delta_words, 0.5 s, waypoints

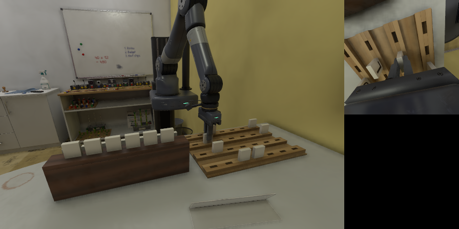R 146 309 597, 0 100 0, -27 0 96, 12. Base. Camera 359, -1 32 95, 100 3 0

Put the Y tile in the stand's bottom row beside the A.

R left 20 up 62 near 6 close 12
